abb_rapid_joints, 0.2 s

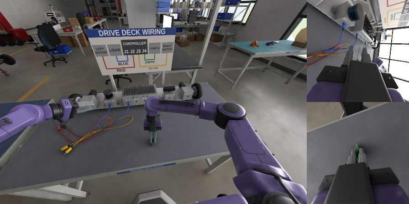R joints 88 27 80 90 -28 -110 -76, 408 -55 817, -50 6 -86, 13 99 0, 11. L joints 147 78 31 112 -35 -33 30, 563 258 992, 60 -65 -47, -1 -59 81, 27. Torso joints 658. Base. Camera 131 -13 1380, 72 -12 -68, -16 -99 0
T_ROB_R: MoveAbsJ [87.9,26.8,80.5,90.5,-28.1,-109.6,-75.9], vmax, fine, tool0;
T_ROB_R: g_MoveTo 10.8;
T_ROB_L: MoveAbsJ [146.7,78.0,31.0,112.3,-34.9,-32.6,30.3], vmax, fine, tool0;
T_ROB_L: g_MoveTo 26.6;
Set_torso [658.3];
Set_base [0.0,0.0,0.0];

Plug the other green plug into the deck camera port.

T_ROB_R: MoveAbsJ [88.9,27.2,80.5,91.1,-27.4,-109.8,-75.2], vmax, fine, tool0;
T_ROB_R: g_MoveTo 0.0;
T_ROB_L: MoveAbsJ [146.7,77.9,31.0,112.3,-34.9,-32.6,30.3], vmax, fine, tool0;
